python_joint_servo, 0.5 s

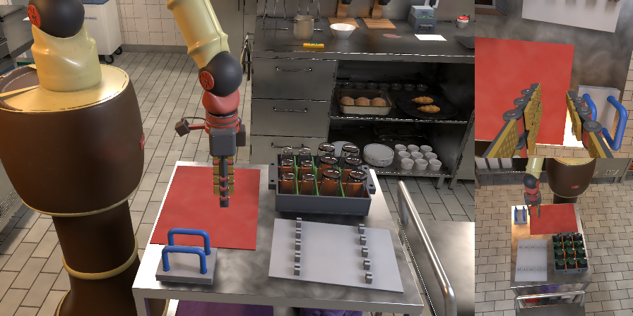R joints 39 19 38 92 1 31 -42, 448 -339 136, 1 0 -100, 2 -100 0, 34. Torso joints 415. Base. Camera 461 -1072 699, 2 84 -54, 100 -2 0
arm.servo_j([0.689, 0.324, 0.664, 1.604, 0.019, 0.541, -0.728])
arm.gripper.move(0.034)
torso.move(0.415)
base.move(0.000, 0.000, 0.000)

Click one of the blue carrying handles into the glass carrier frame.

arm.servo_j([0.849, 0.318, 0.672, 1.618, 0.000, 0.531, -0.747])
